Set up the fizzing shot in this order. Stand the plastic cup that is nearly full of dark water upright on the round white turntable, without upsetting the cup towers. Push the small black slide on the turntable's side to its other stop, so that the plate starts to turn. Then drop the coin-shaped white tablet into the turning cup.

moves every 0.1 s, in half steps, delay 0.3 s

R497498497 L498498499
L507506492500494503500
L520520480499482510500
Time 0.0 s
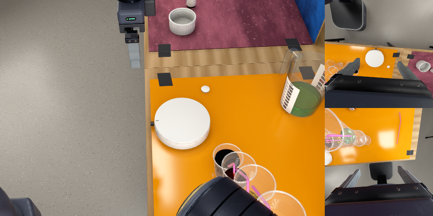C552 R511625272500600500504500400110e458551217 L483631393500600500496500600110e422549351

L538536466497468519500
L552548456496458526474
L561556449492452527500
L564560445488448529500
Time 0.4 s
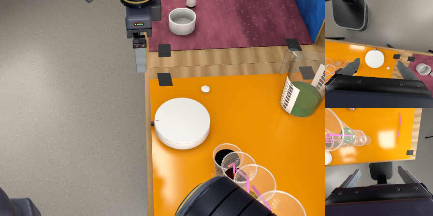C552 R511625272500600500504500400110e458551217 L488635390493600498483500599110e428551353

L564558445486446528500
L566558443485448526500
L569556443482448524500
R498500499 L569556443477448523500
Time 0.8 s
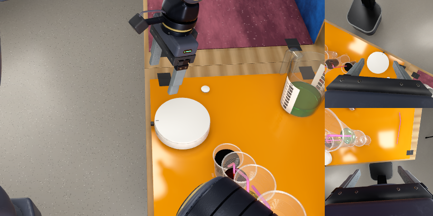C552 R511625272500600500504500400110e457551217 L503648378474595483445500584084e449561357

L569556443477448520500
L571558443474448517500
L574556443474448514500
L576554444471448512500
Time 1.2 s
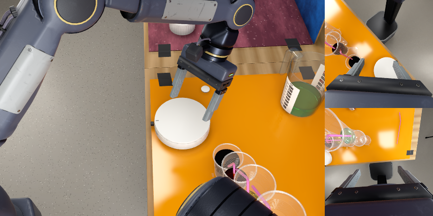C552 R511625272500600500504500400110e458551217 L515659368469587461422500562084e468578360

L566544452474454509500
L549532466480466504500
L528516480489480501500
L512506489
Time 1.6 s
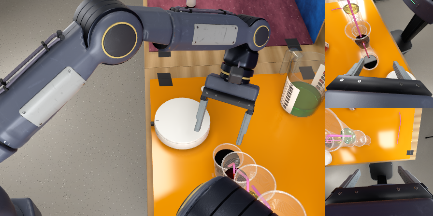C552 R511625272500600500504500400110e457551217 L532671356480573435404499528084e477597363

hold
hold
hold
hold
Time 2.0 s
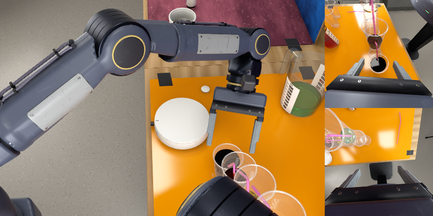C552 R511625272500600500504500400110e457551217 L535673354484571431403500523084e478601364

hold
L497496497
hold
L497496497
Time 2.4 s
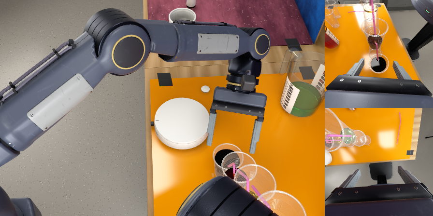C552 R511625272500600500504500400110e457551217 L535673354484571431403500523084e478601364

hold
hold
L495514493
L494534489
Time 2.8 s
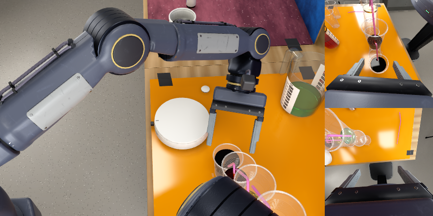C552 R511625272500600500504500400110e458551217 L534673354484571431403500523084e478600364

L492550485
L493554483
L495554482
L493548483
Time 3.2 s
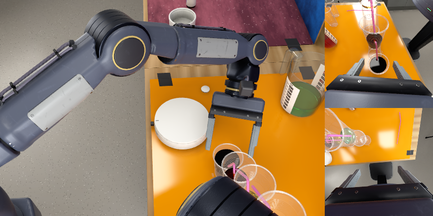C552 R511625272500600500504500400110e458551217 L534679353484571431403500523084e479602364

L495538488
L495526490
L498512493
L498502496
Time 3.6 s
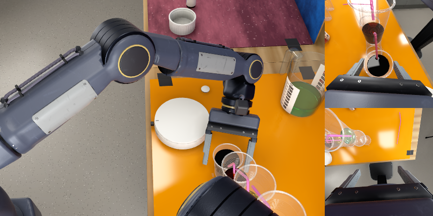C552 R511625272500600500504500400110e457551217 L533690350484571431403500523084e480607364

hold
L498498499500500500497
hold
hold
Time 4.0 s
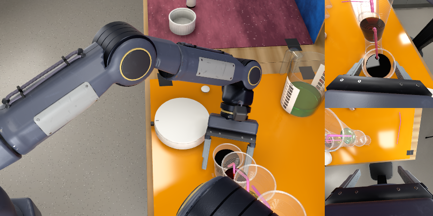C552 R511625272500600500504500400110e457551217 L533691349484571431403500523084e481607364

L497498497500498500497
hold
L498498499500500500497
hold
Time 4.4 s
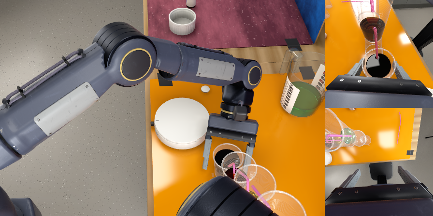C552 R511625272500600500504500400110e457551217 L533691349484571431402500522078e480608364

L498498499500500500497
hold
L497496497501500498497
hold
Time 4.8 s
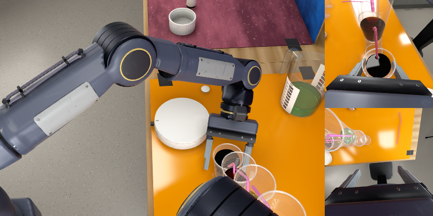C552 R511625272500600500504500400110e458551217 L533691349484570431402500522072e481608364

L500498497500500500497
L498498499
L498498499500500500497
hold
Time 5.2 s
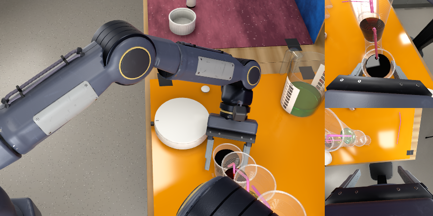C552 R511625272500600500504500400110e457551217 L533691349485571431402500522066e480607364

L497498497500500500497
L497498497
L498498499500500500497
hold
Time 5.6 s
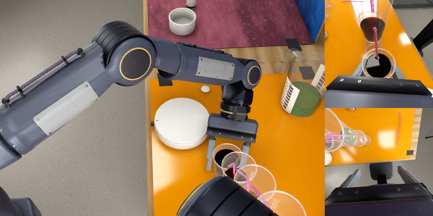C552 R511625272500600500504500400110e457551217 L533691349484571431402500522060e480607364

hold
L497498497500500500497
hold
hold
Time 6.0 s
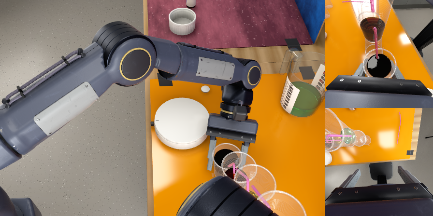C552 R511625272500600500504500400110e457551217 L533691349484570431402500522058e480608364

L498498499
hold
hold
hold
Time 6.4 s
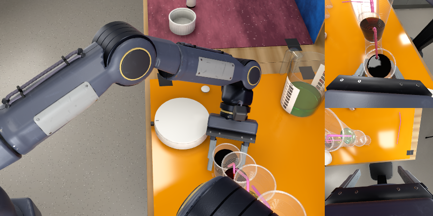C552 R511625272500600500504500400110e457551217 L533691349484570431402500522057e480608364

hold
hold
L498498499
L499498510503494500500
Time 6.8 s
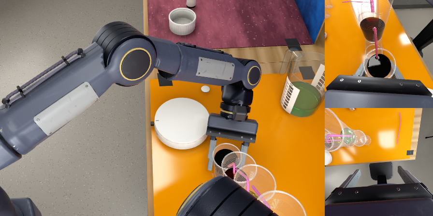C552 R511625272500600500504500400110e458551217 L533691349484570431402500522057e480608364

L500498524503490500500
L497496537500484500500
L497496540500482500500
L497496543500482500500
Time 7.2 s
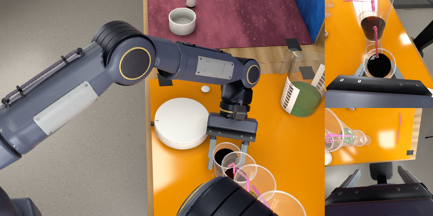C552 R511625272500600500504500400110e458551217 L533691353488571431402500518057e480607365

L500494540500484500500
L497488540500488500500
L493478539500492500500
L486456531501490498500
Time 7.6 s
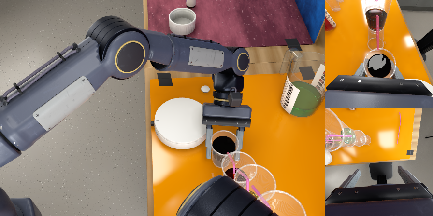C552 R511625272500600500504500400110e457551217 L533691361496571429400500505057e477608369

L480438523501484498500
L466438526500480500500
L451454537500478500500
L438472549500476500500
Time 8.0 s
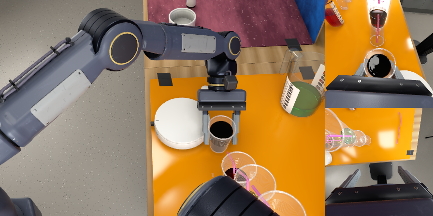C552 R511625272500600500504500400110e457551217 L530681368503571430400500496057e472602372

L431488554500476500500
L431496554500476500500
L438500549500480500500
L457508531500486500500
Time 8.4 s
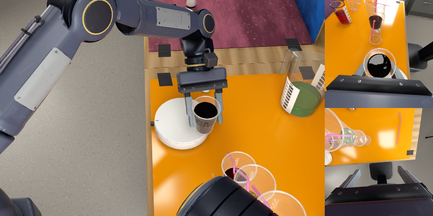C552 R511625272500600500504500400110e458551217 L519677377513571431402500481057e461591377

L477516514
L492512503500498500500
hold
hold
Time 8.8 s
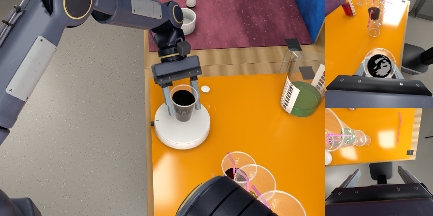C552 R511625272500600500504500400110e458551217 L510679384521571432404500471057e455589380

R497498497
hold
hold
hold
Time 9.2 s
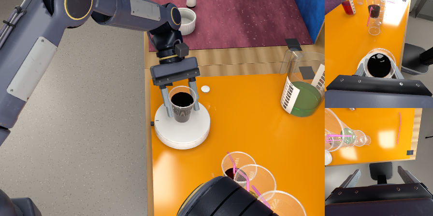C552 R511625272500600500504500400110e458551217 L510680385521571433404500470057e455589380

hold
L498498499
L498502499
L500508500
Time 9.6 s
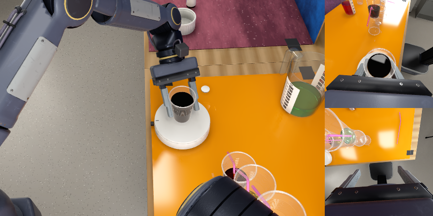C552 R511625272500600500504500400110e458551217 L510680385521571433404500471057e455589380

L500510500500498500500
L500510500500498500527
L498506499
hold
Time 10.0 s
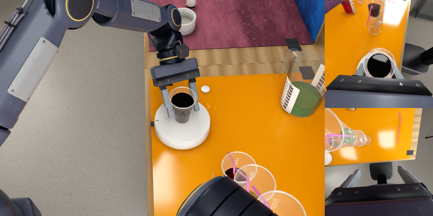C552 R511625272500600500504500400110e458551217 L511682385521571433405500470057e455590381

hold
hold
hold
hold
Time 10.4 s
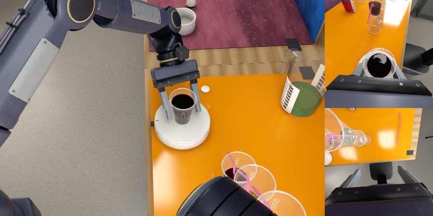C552 R511625272500600500504500400110e458551217 L511683385521571433405500470084e455591381

hold
hold
L491494519
L483492544
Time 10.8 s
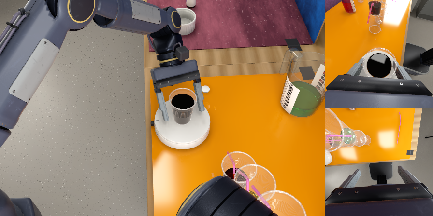C552 R511625272500600500504500400110e458551217 L511683385521571433405500470084e455591381

L475492568
L467494574500500500460
L442504550504500501460
L418518518510502504460
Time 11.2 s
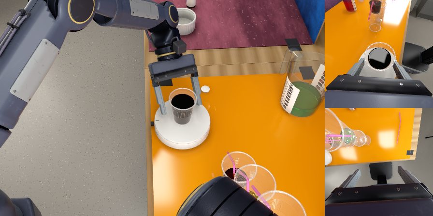C552 R511625272500600500504500400110e458551217 L507682395521571433405500470084e454595383

L405524483514502505500
L408528465514502505500
L430524465511500502460
L452518476509500502460
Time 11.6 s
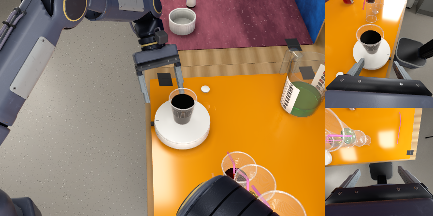C552 R511625272500600500504500400110e457551216 L491686398519576438404500470067e448591385

L477506487503502503460
L491500495502502501469
hold
hold
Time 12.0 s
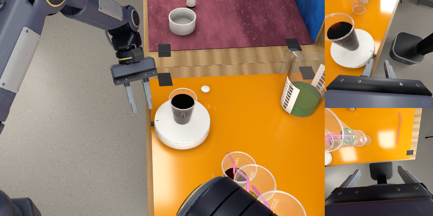C552 R511625272500600500504500400110e458551217 L483689394518579441404500471017e445584383

L505510497
L514524496
L518534495
L518534495
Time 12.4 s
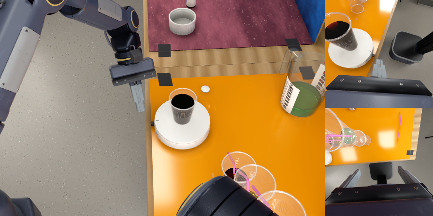C552 R511625272500600500504500400110e458551217 L483690394518579441404500471000e445585383

L511524491
L506512487
L503504484
L502500483500500500500
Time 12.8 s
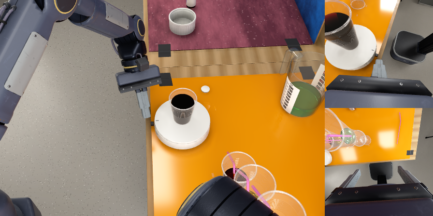C552 R511625272500600500504500400110e458551217 L487696393518579441404500471000e448590385

L500498484
L499496483
L499496483
L499498486
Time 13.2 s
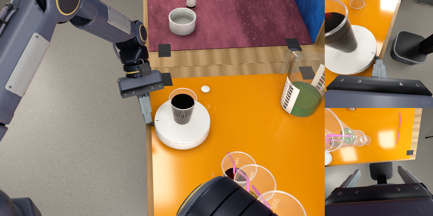C552 R511625272500600500504500400110e458551217 L487697390518579441404500471000e449590384

L499498489
hold
hold
hold
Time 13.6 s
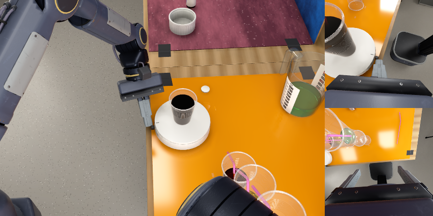C552 R511625272500600500504500400110e458551217 L487697387518579441404500471000e449588383

hold
hold
hold
hold
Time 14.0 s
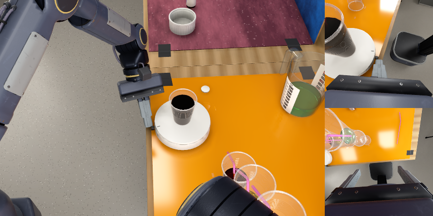C552 R511625272500600500504500400110e458551217 L487697387518579441404500471000e449588383

hold
hold
hold
hold
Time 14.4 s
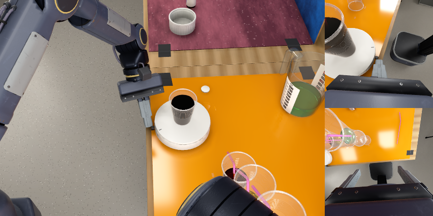C552 R511625272500600500504500400110e458551217 L487697387518579441404500471000e449588383

hold
hold
hold
hold
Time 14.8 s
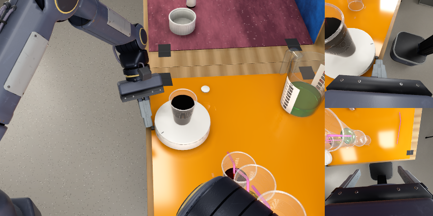C552 R511625272500600500504500400110e458551217 L487697387518579441404500471000e449588383

hold
hold
hold
hold
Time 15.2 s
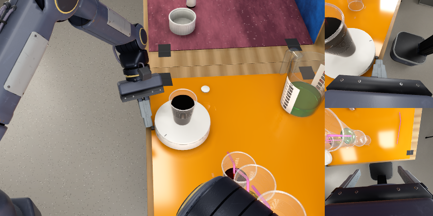C552 R511625272500600500504500400110e458551217 L487697387518579441404500471000e449588383

hold
hold
hold
hold
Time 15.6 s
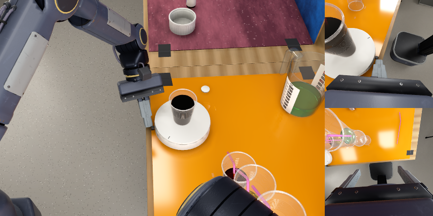C552 R511625272500600500504500400110e458551217 L487697387518579441404500471000e449588383

hold
hold
hold
hold
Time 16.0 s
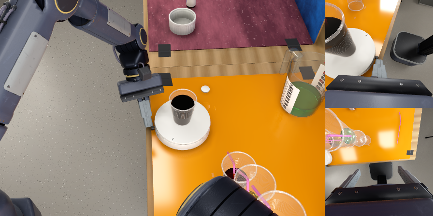C552 R511625272500600500504500400110e458551217 L487697387518579441404500471000e449588383

hold
hold
hold
hold
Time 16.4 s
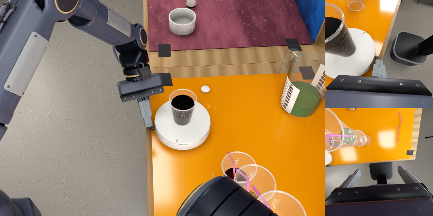C552 R511625272500600500504500400110e458551217 L487697387518579441404500471000e449588383

hold
hold
hold
hold
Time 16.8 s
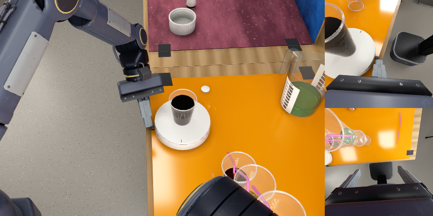C552 R511625272500600500504500400110e458551217 L487697387518579441404500471000e449588383

hold
hold
hold
hold
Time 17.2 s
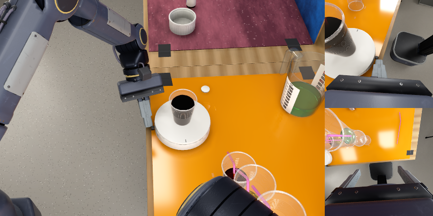C552 R511625272500600500504500400110e458551217 L487697387518579441404500471000e449588383

hold
hold
hold
hold
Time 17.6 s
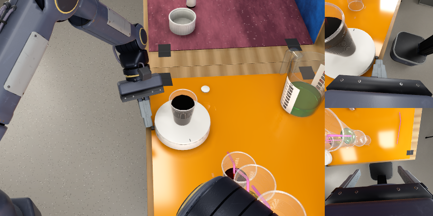C552 R511625272500600500504500400110e458551217 L487697387518579441404500471000e449588383

hold
hold
hold
hold
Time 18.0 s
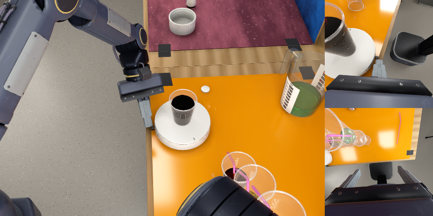C552 R511625272500600500504500400110e458551217 L487697387518579441404500471000e449588383

hold
hold
hold
hold
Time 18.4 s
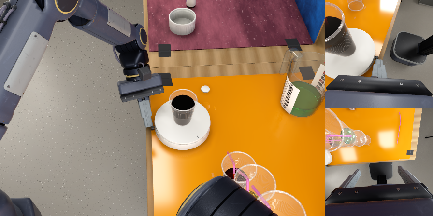C552 R511625272500600500504500400110e458551217 L487697387518579441404500471000e449588383

hold
hold
hold
hold
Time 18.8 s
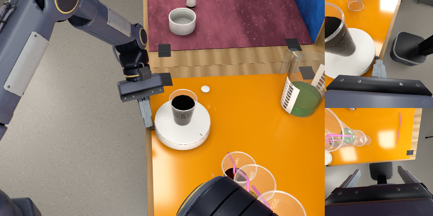C552 R511625272500600500504500400110e458551217 L487697387518579441404500471000e449588383

hold
hold
hold
hold
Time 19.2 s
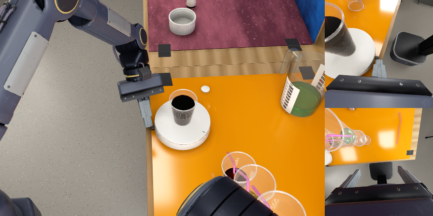C552 R511625272500600500504500400110e458551217 L487697387518579441404500471000e449588383

hold
hold
hold
hold
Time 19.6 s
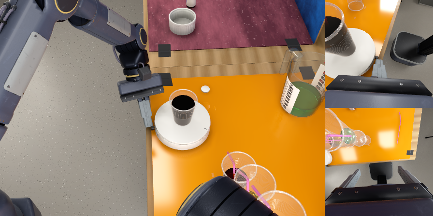C552 R511625272500600500504500400110e458551217 L487697387518579441404500471000e449588383

hold
hold
hold
hold
